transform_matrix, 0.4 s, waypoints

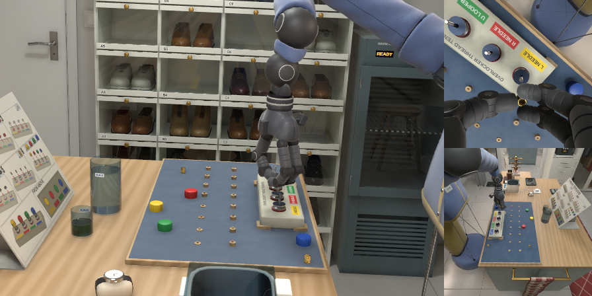R 533 -35 111, 0 -1 -100, -62 78 -1, 0, tips 0 -12 158, 15 8 160, -15 10 160. Camera 562 1376 610, 6 -96 -29, -100 -8 4
matrix: -0.781 -0.624 0.001 0.533 -0.624 0.781 -0.012 -0.035 0.007 -0.010 -1.000 0.111; gripper: 0.000; thumb: 0.000 -0.012 0.158; index: 0.015 0.008 0.160; middle: -0.015 0.010 0.160

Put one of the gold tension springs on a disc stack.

matrix: -0.781 -0.625 -0.001 0.532 -0.625 0.781 -0.006 -0.033 0.004 -0.004 -1.000 0.108; thumb: 0.000 -0.011 0.158; index: 0.015 0.007 0.159; middle: -0.015 0.008 0.159
